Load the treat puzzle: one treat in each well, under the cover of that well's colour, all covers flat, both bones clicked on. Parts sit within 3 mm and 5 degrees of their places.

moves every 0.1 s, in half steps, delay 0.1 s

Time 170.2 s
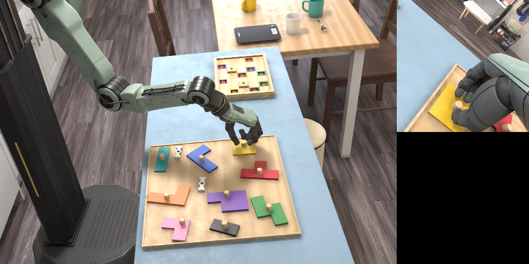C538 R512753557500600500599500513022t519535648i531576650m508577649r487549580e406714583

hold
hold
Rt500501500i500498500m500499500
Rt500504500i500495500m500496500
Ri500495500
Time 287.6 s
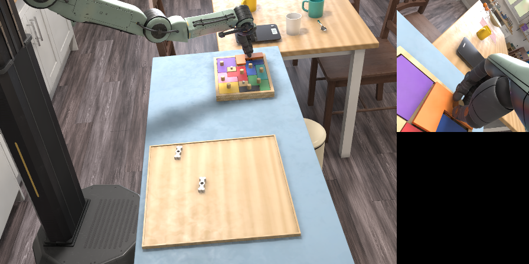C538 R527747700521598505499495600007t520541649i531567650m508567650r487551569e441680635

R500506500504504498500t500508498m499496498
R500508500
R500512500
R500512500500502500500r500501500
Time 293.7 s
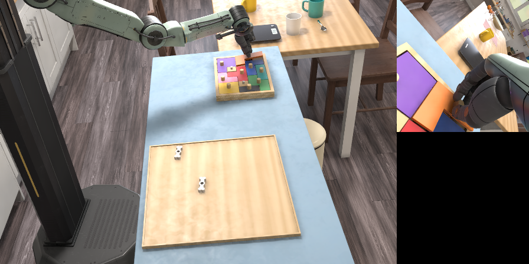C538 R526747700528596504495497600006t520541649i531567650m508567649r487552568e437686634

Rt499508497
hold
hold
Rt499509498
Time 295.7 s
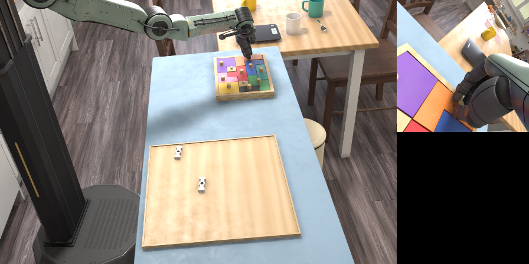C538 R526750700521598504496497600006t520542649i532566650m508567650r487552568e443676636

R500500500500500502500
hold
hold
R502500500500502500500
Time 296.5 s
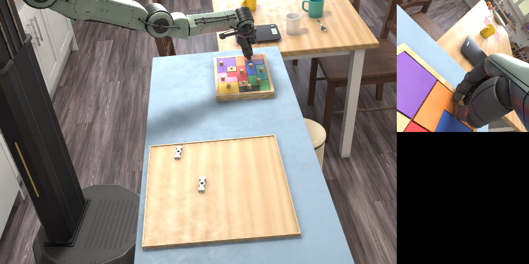C538 R527750700520598503498497600006t520542649i532566650m508567650r487552568e443675636

Rt500507497m499496498
Rt500502500i500499500m500499500
Rt500499500i500501500m500501500
hold
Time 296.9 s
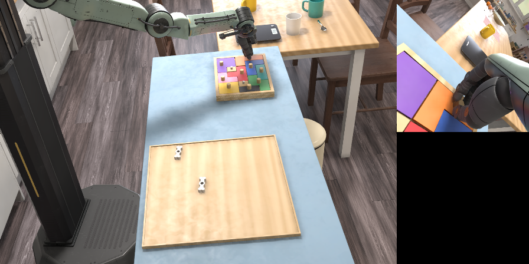C538 R527750700520598503498497600007t520541649i532567650m508567650r487552568e443675636

Rt500499500i500501500m500501500
Ri500501500m500501500
Rt500497500i500503500m500503500
Rt500494500i500509500m500508500r500498503
Rt500494500i500509500m500509500r500497507
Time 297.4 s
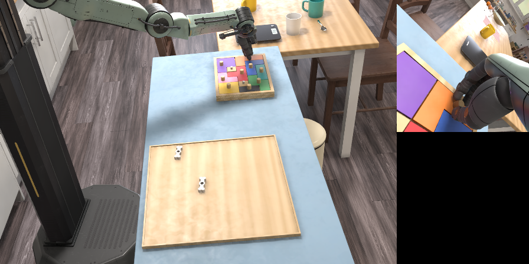C538 R527750700520598503498497600016t520537649i532571650m508572650r487551568e443675636

Rt500497500i499506500m500506500r500497508
Rm500502500r500499507
Rr500500505
R500498500
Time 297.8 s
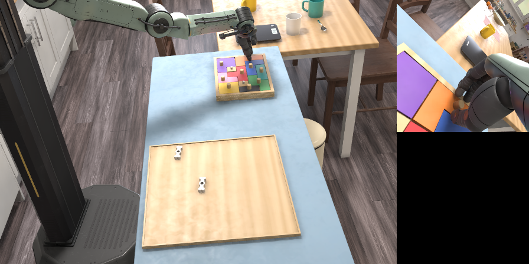C538 R527750700520598503498497600025t520534649i531577650m508578650r487549578e443675636

R500482498r500500502
R497464494
R494464478500504500500
R491470465500510500500
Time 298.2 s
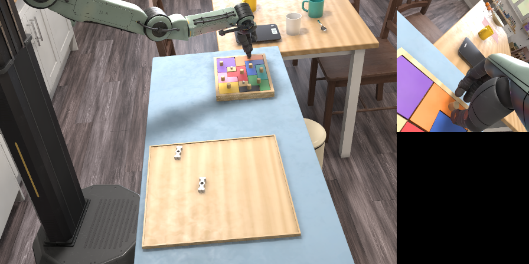C538 R526744698520598503500497600025t520534649i531577650m508578650r487549579e440681634

R488472457500512502500
R485478445498514504500
R482486431498518504500
R479492418500520504500
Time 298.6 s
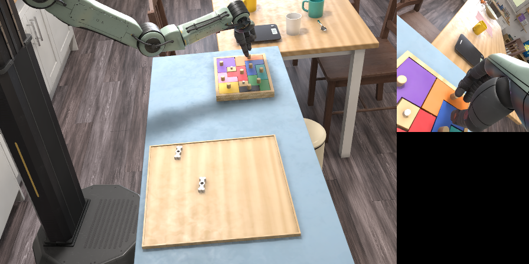C538 R523739686519598500511497599025t520534649i531577650m508578650r487549580e433693627

R476496406500524504500
R473500398500526504500
R473502396498526504500
R473504396499526506500
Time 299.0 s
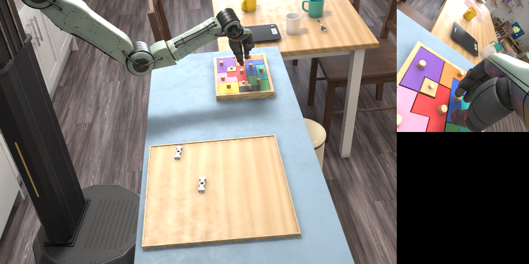C538 R517738664517599498530497595025t520534649i531577650m508578650r487549580e423705617

R473502396501526506500
R473502396500526504500
R473502394498528504500
R473502396498528504500
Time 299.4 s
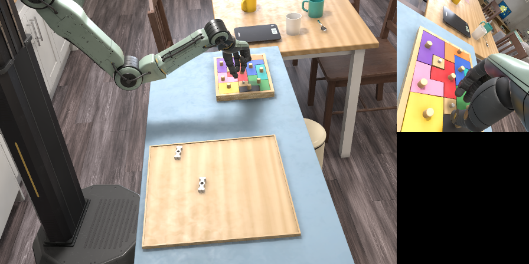C538 R511738641514599496549497587025t520534649i531577650m508578650r487549580e413712607

R473502396501526506500
R473502394501526506500
R473502394500526504500
R473502396500528504500
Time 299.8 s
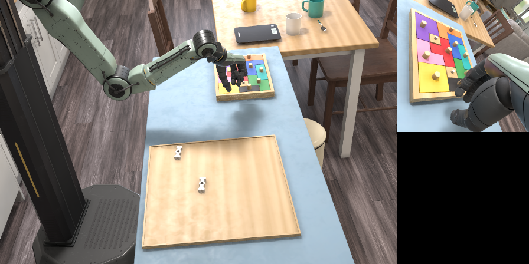C538 R505739617510599495565498576025t520534649i531577650m508578650r487549580e405716600

R473502396500528504500
R473502394500526504500
R473502394500526504500
R473502396500526504500
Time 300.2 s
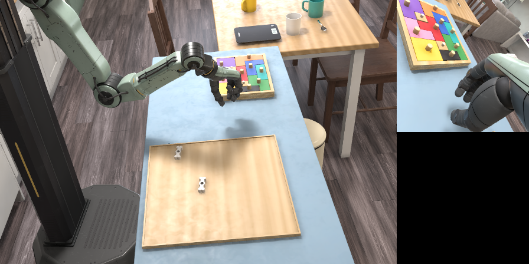C538 R499739594506600495580498561025t520534649i531577650m508578650r487549580e399718594

R473502396500526504500
R473502396502528504500
R473502394502528502500
R473502394500526502500
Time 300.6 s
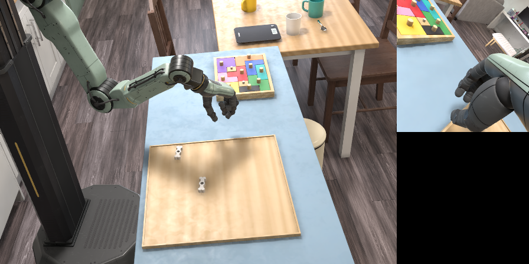C538 R493739571504600496590498543025t520534649i531577650m508578650r487549580e395719588

R473500396500526502500
R473500396502526502500
R473502396502526502500
R473502398500526502500
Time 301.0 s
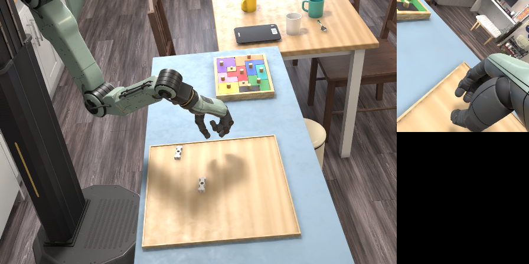C538 R487739548502600498597499524025t520534649i531577650m508578650r487549580e393718581

R473502398500526502500
R473506400502526502500
R474514406502524502500
R479524416500522502500
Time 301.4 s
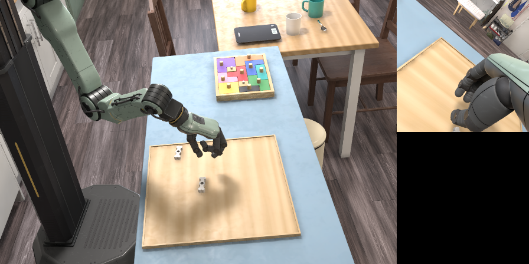C538 R481741525500600500600500504025t520534649i531577650m508578650r487549580e393716573

R482540431500518500500
R486548451500514500500
R492546475
R499534490498502500500
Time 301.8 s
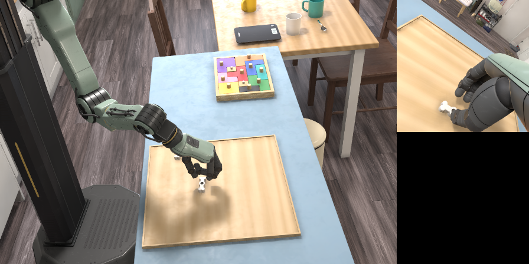C538 R478750514500600501600500494025t520534649i531577650m508578650r487549580e391716571

R500518498
hold
R500500502
hold
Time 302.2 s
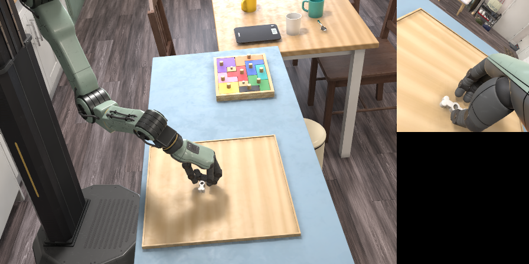C538 R478753513500600501600500494025t520534649i531577650m508578650r487549580e391716571

hold
R498508502498502500500
R496514502
R496516502
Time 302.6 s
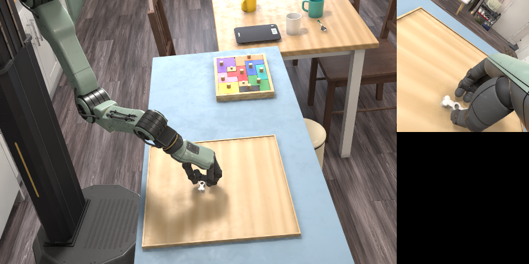C538 R477754514500600500600500493025t520534649i531577650m508578650r487549580e390717572

R498514500
R500510500
hold
R500502500
Rt499501500
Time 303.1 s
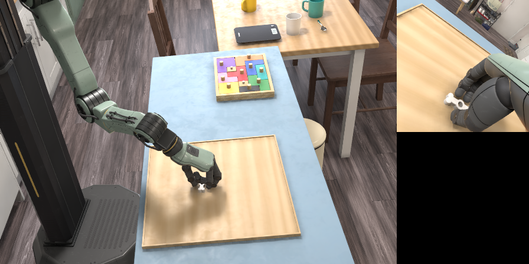C538 R477756514499600500600501493025t520534649i531577650m508578650r487549580e390717572

Rt500503500i500498500m500498500
Rt500506500i500495500m500495500
Ri500495500m500495500
Rt500507499i500495500m500495500
R502502500500500498500t500508499i500495500m500495500
Rt500508499i500495500m500495500
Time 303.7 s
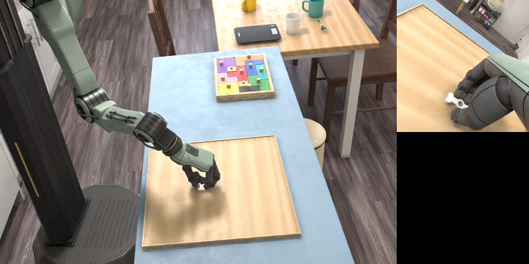C538 R477756514499600500600501493015t520538649i531571650m508572650r487549580e390717573

Rt500502500i500499500m500498500
Rt500506498i500498499m500498499
Rt500510497i499496498m500497498r500500497
Rt501513496i499495498m500496497r500500496
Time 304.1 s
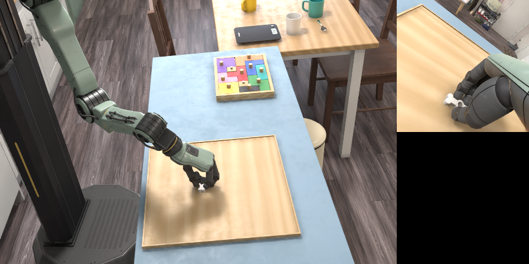C538 R477756514500600500600500493012t520539649i531569650m508570650r487549578e389717573

R500500500
R502484500i499495499m499495498r500500497
R502462502m499494498r500500497
R505442516i499494498r500500497
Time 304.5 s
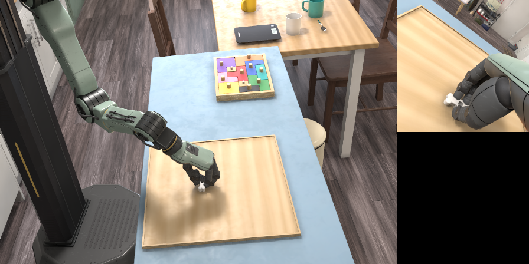C538 R477752514500600500600500493011t520540649i531570650m508570650r487549574e390717572

R511432533r500501497
R519442559r500501497
R525460580500498500500
R528478594r500501497
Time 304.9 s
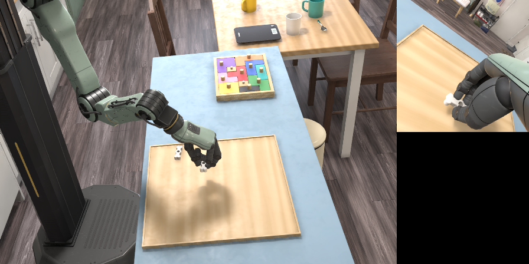C538 R482739529501600499600499493011t520540649i531569650m508570650r487550570e392718576

R531490598502498502500
R531496600502496502500
R533500602r500501499
R533502602
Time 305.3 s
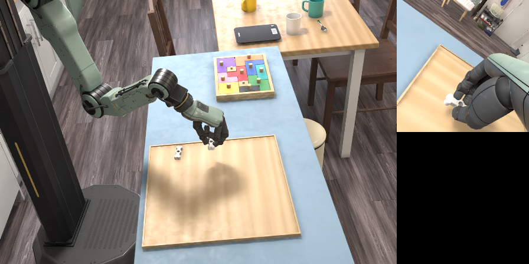C538 R488738549500600500600500495011t520540649i531569650m508570650r487551568e392720585

R531498602500498498500
R531500602
R531500602502498500500
R531500600502496500500
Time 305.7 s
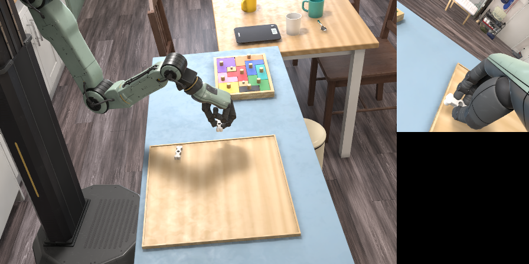C538 R494738572500600499600500496011t520540649i531569650m508570650r487551568e392721593

R533500600
R533500600
R531500602502498500500
R531500602502496500500
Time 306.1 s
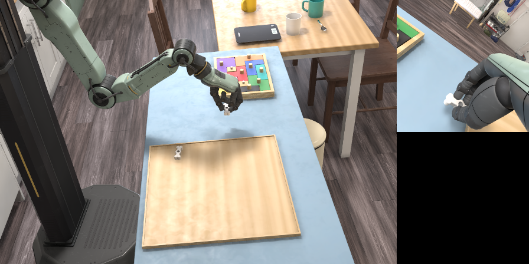C538 R501738594500600500600500498011t520540649i531569650m508570650r487551568e395720599

R531498600
R531500600500498500500
R531498602
R531500602502498498500
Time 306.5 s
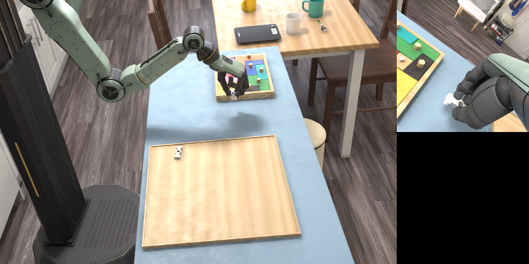C538 R508738617499600499600501499011t520540649i531569650m508570650r487551568e401718606

R531500600502496498500
R528504596
R528510590
R525520582502498500500
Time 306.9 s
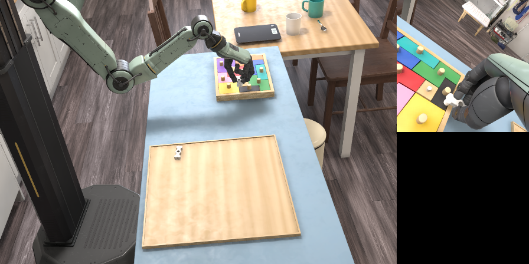C538 R515740639500600500600500501011t520540649i531569650m508570650r487551568e407714615

R522528570
R514532545
R506530520500498498500
R502518504
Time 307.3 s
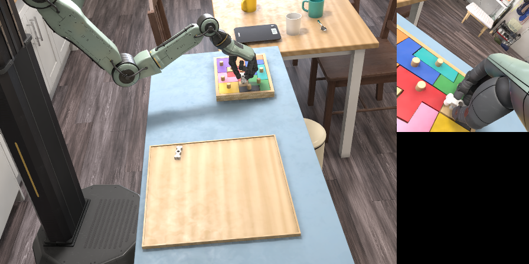C538 R518747650499600499600501502011t520540649i531569650m508570650r487551568e410713619

R500506500
hold
hold
hold
R500500498502502500500
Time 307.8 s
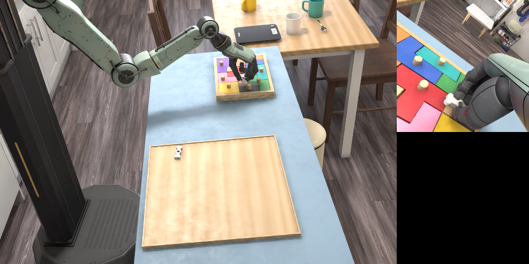C538 R518747650500600500600500502011t520540649i531569650m508570650r487551568e409713619

R500498498504504498500
R500498498504506498500
R500500500504506498500
R500506500
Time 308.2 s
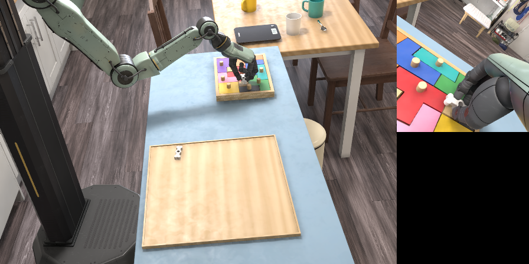C538 R518747650502600503600499498011t520540649i531569650m508570650r487551568e408713618

R500510500
R500512500
R498512500
R498510500502500498500
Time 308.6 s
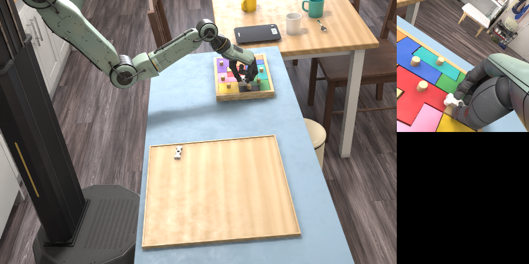C538 R518749650502600503600498498011t520540649i531569650m508570650r487551568e408714618

R500508500
hold
hold
Rt501509498i499495499m500495499
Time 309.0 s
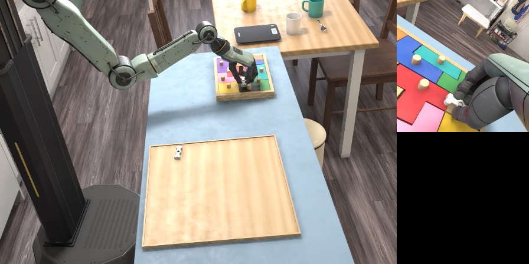C538 R518750650503600504600497498011t520540649i531569650m508570650r487551568e407714618

Rt500503499i500498499m500498499
Rt500499500i500500499m500501500
Ri500501500
Ri500501500m500501500
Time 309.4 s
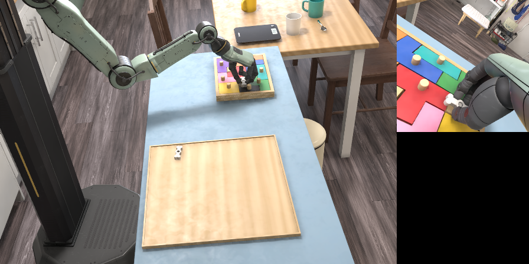C538 R518750650503600504600497498014t519538649i531570650m508571650r487551568e407714618

Rt500499500i500501500m500501500
Rt500498500i500503500m500503500
Rt500497500m500503500
Rt500498500i500503500r500499502
Rt500501500i500502500r500498506
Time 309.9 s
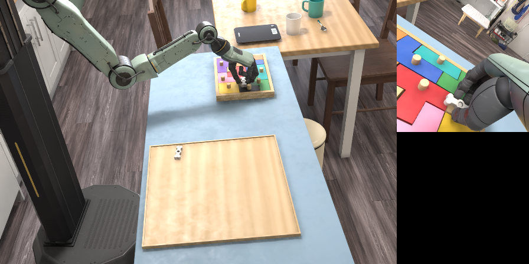C538 R518750650503600504600497498019t519536649i531573650m508574650r487551568e407714618

Rr500499506
R500488500498500502500r500499507
R500476500r500499506
R500480500496496502500
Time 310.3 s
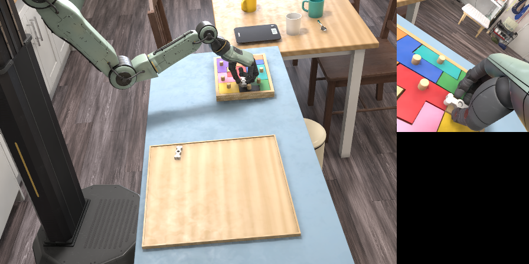C538 R518748650502600503600498498019t519537649i531575650m508575650r487549576e408714618

R498494500494492505500r500499503
hold
hold
Rt500503500i500498500m500498500
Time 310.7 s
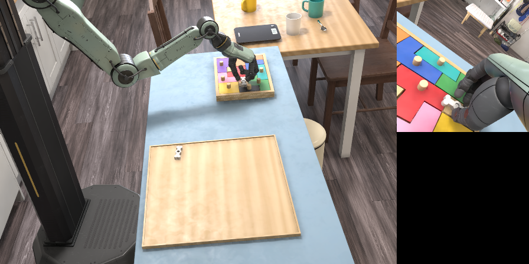C538 R518747650500600501600500502019t519537649i531575650m508575650r487548580e409713619

Rt500506500i500495500m500495500
Rt500506500i500495500m500495500
Rt500506500i500495500m500494500
Rt500505500i500495500m500494500
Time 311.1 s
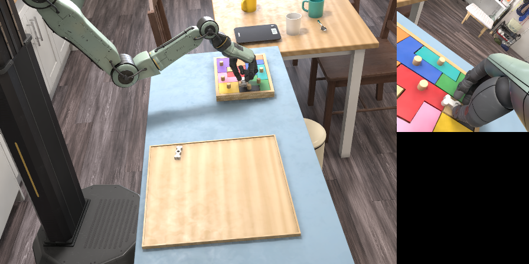C538 R518747650500600501600500502007t520544649i531570650m508569650r487548580e409713619

Rt500505500i500494500m500494500
Rt500505500i500494500m500495500
R500504500t500503499i499498499m500498499
R500508500498498500500t500507497i499496498m500496498r500501498
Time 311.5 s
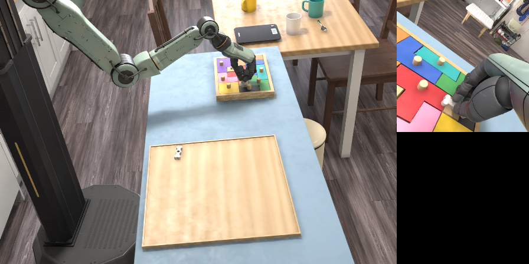C538 R518747650500600501600500502000t520549649i531563650m508563650r487548580e409713619

R500512500t501510497i499495499m500495498r500500496
R500514500t501508498i499496499
R498518500t500505499i500498500m500498500r500500496
R498524500t501509497i499497499m499497499r500500497
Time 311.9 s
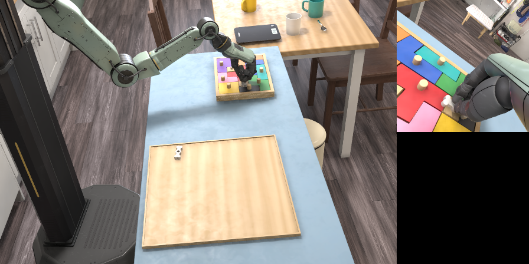C538 R518748650501600500600499502000t520550649i530561649m508561649r487548575e409713619

R496528500500500502500t501511496m499496498r500500497
R496532498i499497499r500501497
Rr500501497
Rm500497499r500501497
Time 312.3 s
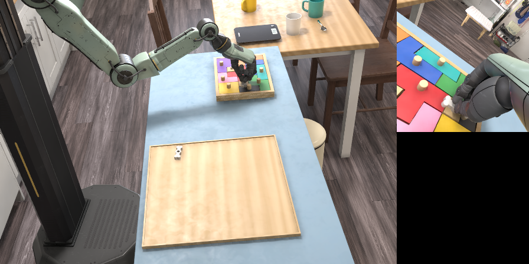C538 R519748650502600501600498502000t519549649i530560649m507560648r487549571e409713618

R496520498r500501497
R494510499
R496500498r500501498
R496492500r499502499
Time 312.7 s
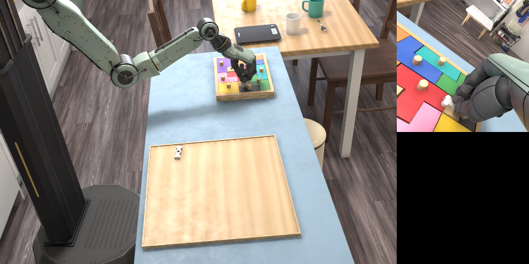C538 R518748650500600500600500502000t519551648i530561650m508561649r487550568e409713618

R498490500t501509497i499497498
hold
Rt501510497i499496498
hold
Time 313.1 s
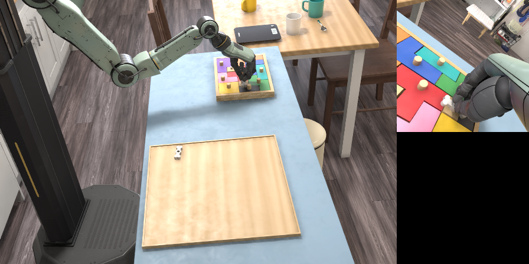C538 R518746650500600500600500502000t519551648i530562649m508561649r486552568e409713619

R500498500i499496499
R500484498t501504498i500500499m500500499r501499502
R495468494t500493500i501508501m500509500r501499506
R481466472t500485500i501513501m500515500r501496509
